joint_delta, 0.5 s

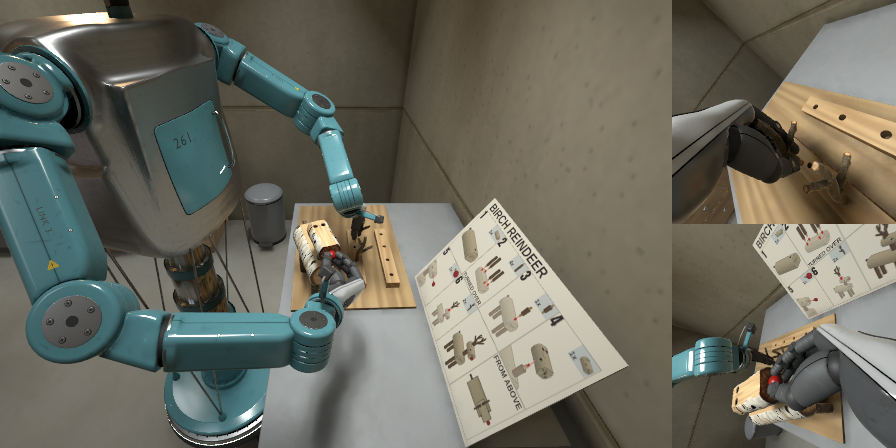R joints 37 34 -47 70 123 -64 21, 439 -91 1013, -52 86 0, 74 45 -50, 9, tips 16 34 123, 24 57 124, 7 59 125. L joints 63 13 -96 71 50 -105 152, 445 173 882, -4 4 -100, -3 -100 -3, 4, tips 15 -35 124, 25 -53 126, 7 -55 125. Torso joints 433. Base. Camera 550 -574 1460, -17 79 -59, 97 22 1

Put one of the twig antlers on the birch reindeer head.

R500500500500500500500491t502517494i498491496m499492496 L562563449689463503417496t502490497i498505498m499504498 B500500500
